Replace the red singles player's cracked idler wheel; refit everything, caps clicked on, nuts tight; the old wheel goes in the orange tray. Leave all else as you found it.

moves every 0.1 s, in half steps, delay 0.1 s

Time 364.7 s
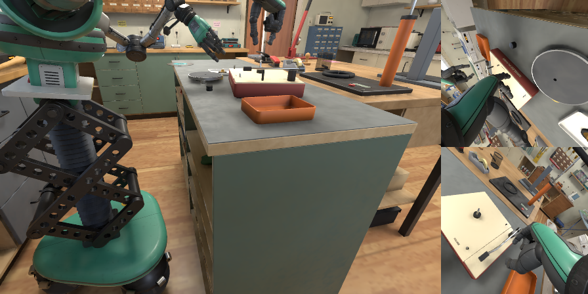C528 R531505432500600500591500542022t515521625i515573626m507544574r490540566l479539559e473469343 L495517499564559548467465588096t517537607i524371611m504426625r485368610l470376585e400521537

L500510532467440515500
L499508530466440514500
L500504529467438513500
L500502529470438509500
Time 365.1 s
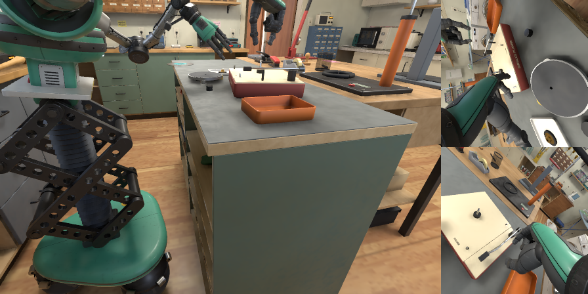C528 R531505432500600500591500543022t515521625i515573626m507544574r490540566l479539559e473469343 L494520505538576553439478576096t517537607i524371611m504426625r485368610l470376585e403522534

L501500526470436506500
L501500526472436505500
L504496527472436502500
L505494525473436499500
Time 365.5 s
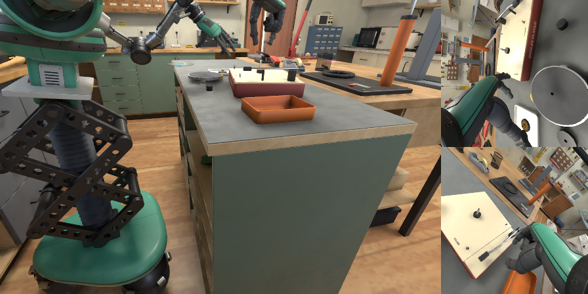C528 R531505432500600500591500543022t515521625i515573626m507544574r490540566l479539559e473469343 L493520511511588546411488544096t517537607i524371611m504426625r485368610l470376585e406523531

L505492525474436498500
L505492525475436495500
L506488527477434491500
L506486527479434490500
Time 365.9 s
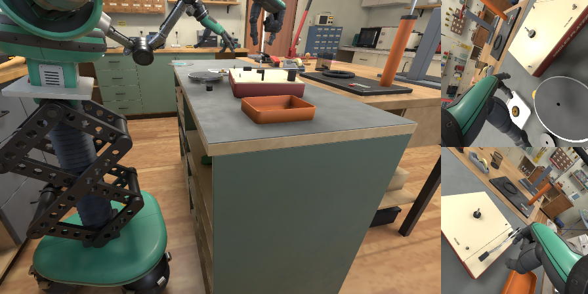C528 R531505432500600500591500543022t515521625i515573626m507544574r490540566l479539559e473469343 L494519516496596528400495501096t517537607i524371611m504426625r485368610l470376585e410523527

L506484527478434489500
L508482529479436487500
L508482529481440486500
L505482525485444486500
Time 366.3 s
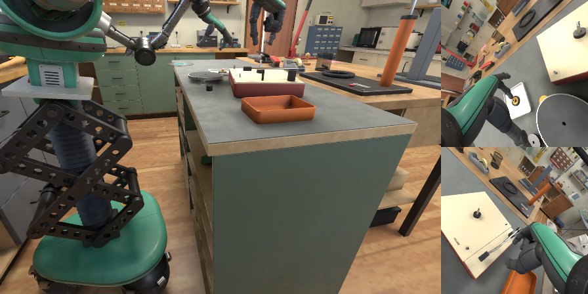C528 R531505432500600500591500543022t515521625i515573626m507544574r490540566l479539559e473469343 L495516521494599510411499455096t517537607i524371611m504426625r485368610l470376585e414523523

L505486521489456488500e508494497
L503488515492470491500e502488511
L501492509497484495500e498490511
hold
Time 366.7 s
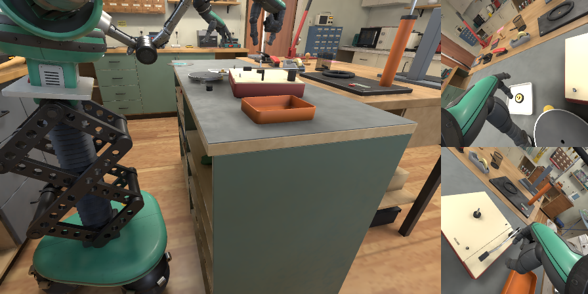C528 R531505432500600500591500543022t515521625i515573626m507544574r490540566l479539559e473469343 L497513525501600500427501432096t517537607i524371611m504426625r485368610l470376585e416521523

hold
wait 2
Lt500498502i498503502m500504498r500502501
Lt501492508i495510507m500517488r500524510l500505505
Lt500484512i493515509m501529468r502567504l503537520
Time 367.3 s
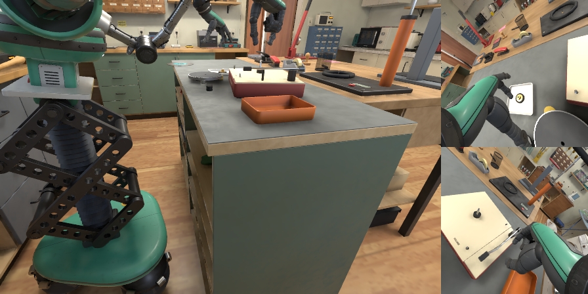C528 R531505432500600500591500542022t515521625i515573626m507544574r490540566l479539559e473469343 L497513525501600501427501431096t517536607i524372612m504427625r485369610l470376585e415521523

Lt497482512i493518509m502524459r505585469l507573507
Lt500484509i496514507m502511465r505561448l508575472
Lm501503485r503523455l506545458
Lt499495502m500501494l502511468
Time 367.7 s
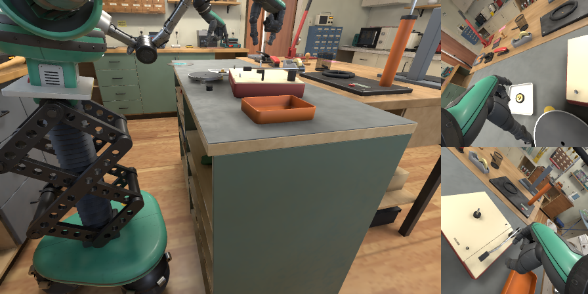C528 R531505432500600500591500543022t515521625i515573626m507544574r490540566l479539559e473469343 L496513525501600501427501431079t516517621i516391622m506456582r489458586l476449593e415521523

Lm500500497r500500495l500501488
Lr500500498 B500499499
Ll501500498 B504492493
B510479481
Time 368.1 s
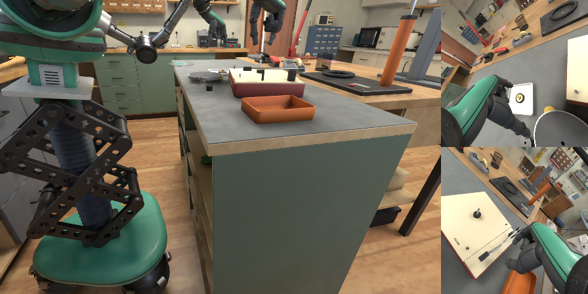C528 R531505432500600500591500542022t515521625i515573626m507544574r490540566l479539559e473469343 L497513525501600501427501431071t515513623i516396624m506457575r490460567l478461561e416521523

R504502495 B517465469
B521454459
B523449455
B523450455
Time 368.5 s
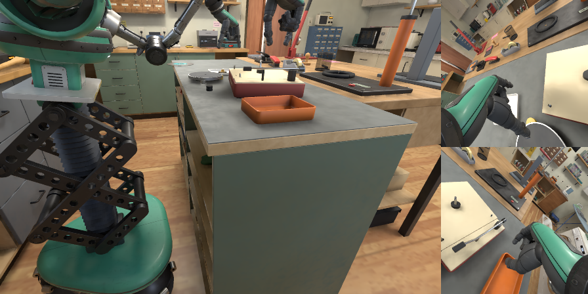C528 R541504411500600500594500535022t515521625i515573626m507544574r490540566l479539559e476469327 L514514507501600500422501437071t515513623i516396624m506457575r490460566l479461560e434521511

B520457461
B514469471
B507483484
hold
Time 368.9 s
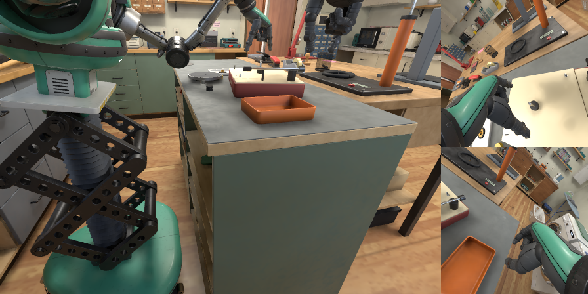C528 R555505376500600501597500524022t515521625i515573626m507544574r490540566l479539559e479469301 L539514474501600501415501447071t515513623i516396624m506457575r490460566l479461560e459520489

hold
hold
hold
hold
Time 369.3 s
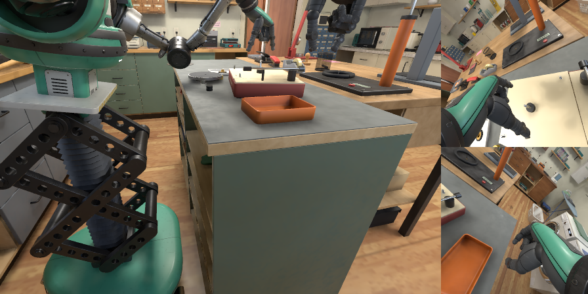C528 R553504377500600500597500523022t515521625i515573626m507544574r490540566l479539559e479469301 L538513475501600501415501447071t515513623i516396624m506457575r490460566l479461560e459520489

hold
hold
hold
hold
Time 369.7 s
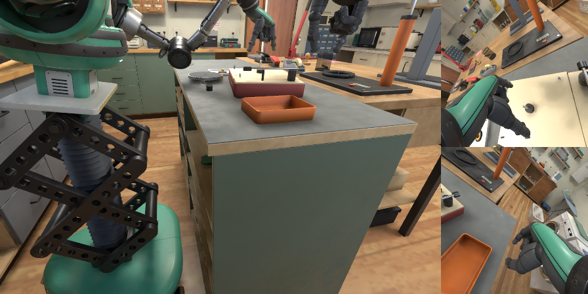C528 R554505376500600500597500523022t515521625i515573626m507544574r490540566l479539559e479469301 L539513474501600501415501447071t515513623i516396624m506457575r490460566l479461560e459520489

hold
L499514498t500497501i499503501
L497532499502500499500t500491501i499509501
L498544501t500489501i500512501
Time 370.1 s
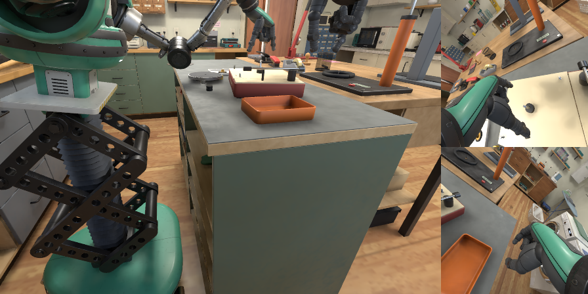C528 R554505376500600500597500523022t515521625i515573626m507544574r490540566l479539559e479469301 L539514474501600501415501447070t515512623i515396624m506457575r490460566l479461560e459521489

L498544501501500497500t500489500i500512497
L497536499t500490498i500510491
L497524499t500489492i500512484
L500510500502500499500t501487483i501511485
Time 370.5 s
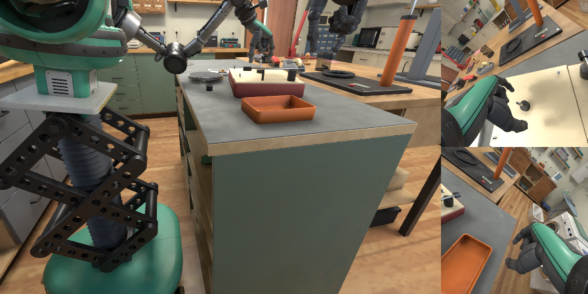C528 R554505376500600500597500523022t515521625i515573626m507544574r490540566l479539559e479469301 L539523474503600501415503447048t515498624i515413622m506457575r490460566l479461560e455526490

L500502500t501490485i502509491
Lt501491490i501503497
Lt499497497i500502500
Lt500496499
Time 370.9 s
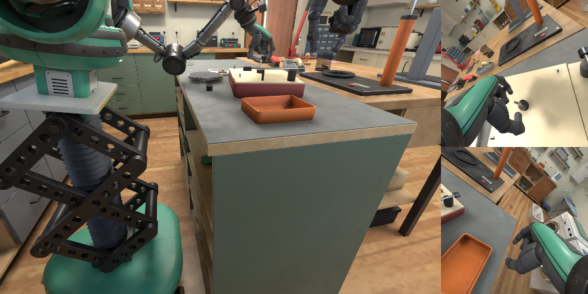C528 R554505376500600500597500523022t515521625i515573626m507544574r490540566l479539559e479469301 L539525474503600502415504447027t516483607i517426607m506457575r490460566l479461560e454527490

Lt500496499i501504499m500500499r500499499l500500499
Lt500499500i500501500r500499500l500500499
Lt500496499i500505499m500500499
L500502500t500501500i499498500r500500501l500500501
L502512503i500498500
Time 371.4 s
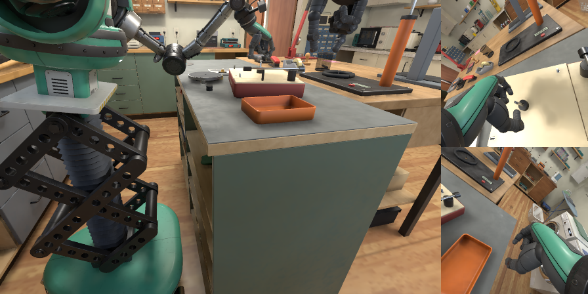C528 R554505376500600500597500523022t515521625i515573626m507544574r490540566l479539559e479469301 L539525474503600502415504447021t516479606i517428607m506456574r490460566l479461559e454527490

L502526506m500500501
L501536504
L498540501
L500536500
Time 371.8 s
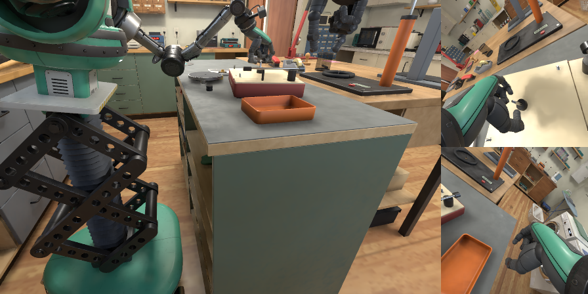C528 R554505376500600500597500523022t515521625i515573626m507544574r490540566l479539559e479469301 L539529475503600502415504447023t516480606i517427607m506457574r490460566l479461560e452529490

L500530500
L500520500
L500514500
L500506500
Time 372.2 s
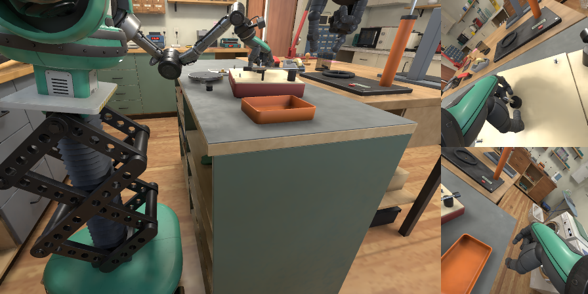C528 R554505376500600500597500523022t515521625i515573626m507544574r490540566l479539559e479469301 L539536475503600502415504447023t516480606i517427607m506456575r490460566l479461560e449532490

hold
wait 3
Lt501495500i500504500
hold
Li500504500
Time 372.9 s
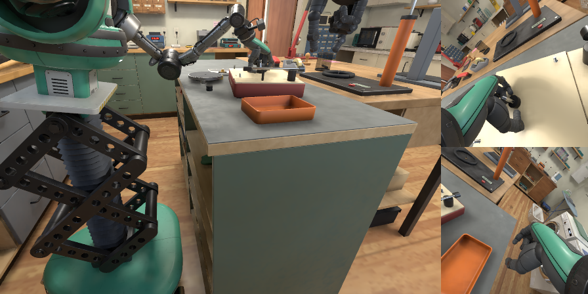C528 R554505376500600500597500523022t515521625i515573626m507544574r490540566l479539559e479469301 L539537475503600502415504447022t516479606i517427607m506456575r490460566l479461560e449532490

Lt500498500i500504500
Lt500498500i500504500
Li500504500
Lt500497500i500504500
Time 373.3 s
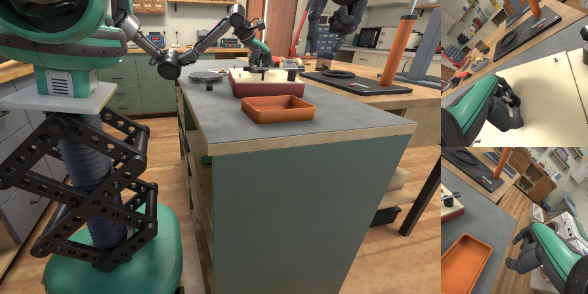C528 R554505376500600500597500523022t515521625i515573626m507544574r490540566l479539559e479469301 L539537475503600502415504447014t517474606i517433607m506457575r490460566l479461560e449532490

Lt500502500i501504500
Lt500494498i501507497m500500498r500500499l500500498
Lt502485493i503514492m500500497r500500497l501500497
Lt503477489i504519488m500500497
Lm500500497r500500497l501499497
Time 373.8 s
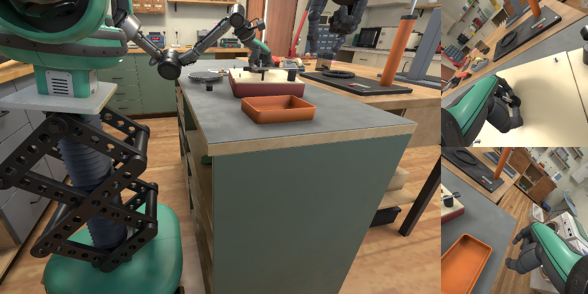C528 R554505376500600500597500523022t515521625i515573626m507544574r490540566l479539559e479469301 L539537475503600502415504447011t517473606i518436607m506456572r490460564l479461557e449532490

Lt503476488i504521487m500500497r500500497
Lm500500497r500500497l500500498
L500496500t503477488m500500497r500500497l500500498
L500494500
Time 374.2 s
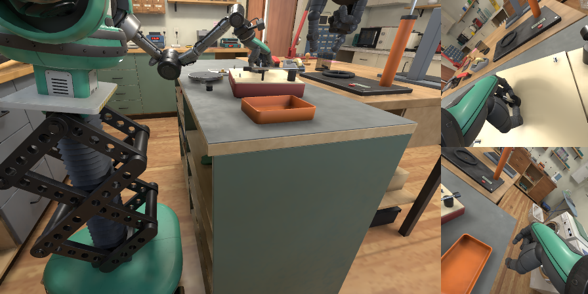C528 R554505376500600500597500523022t515521625i515573626m507544574r490540566l479539559e479469301 L539536475503600502415504448011t517472607i518435608m506456569r490460561l479460555e449532490

L502488499i504522486m500500497r500499497l500499498
L500484500
L499480498m500500497r500499498l500499498
L499480498
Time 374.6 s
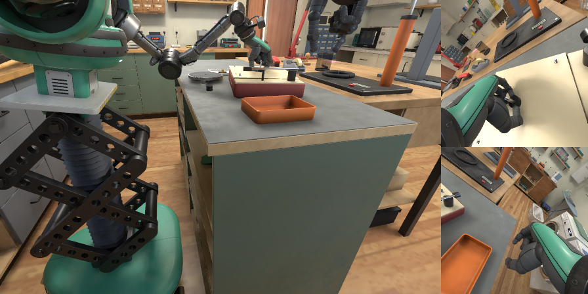C528 R554505376500600500597500523022t515521625i515573626m507544574r490540566l479539559e479469301 L539535475503600502415504448011t517472607i518436608m506456565r490459558l479459553e449531490

L500478500m500499498r499499498
L500476500
L499472498
L501470497
